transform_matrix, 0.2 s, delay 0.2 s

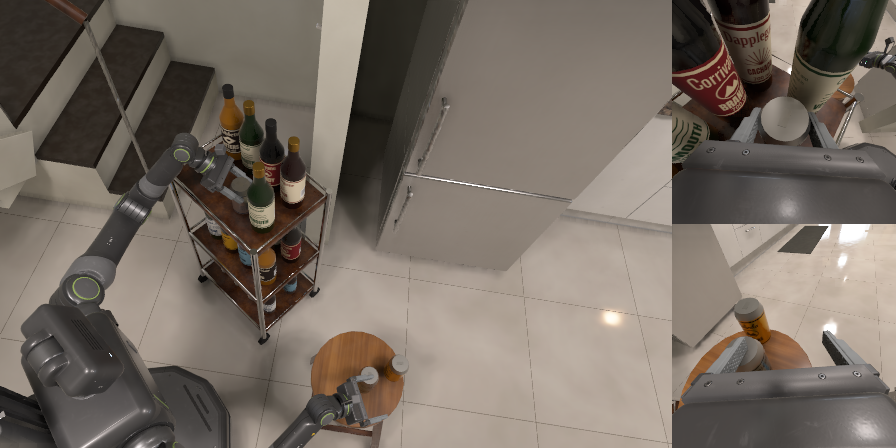R 636 -377 612, 83 -30 -47, -34 -94 0, 110. L 615 307 915, 48 -60 -64, -78 -63 0, 65. Camera 257 -437 2060, 38 36 -85, 79 -61 10
right matrix: 0.444 -0.341 0.828 0.636 -0.164 -0.940 -0.299 -0.377 0.881 -0.003 -0.474 0.612; gripper: 0.110
left matrix: 0.401 -0.779 0.483 0.615 -0.502 -0.627 -0.595 0.307 0.767 -0.004 -0.642 0.915; gripper: 0.065

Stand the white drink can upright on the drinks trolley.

right matrix: 0.444 -0.341 0.829 0.636 -0.164 -0.940 -0.299 -0.367 0.881 -0.003 -0.473 0.613
left matrix: 0.406 -0.773 0.487 0.615 -0.498 -0.634 -0.592 0.307 0.766 -0.002 -0.642 0.915; gripper: 0.085
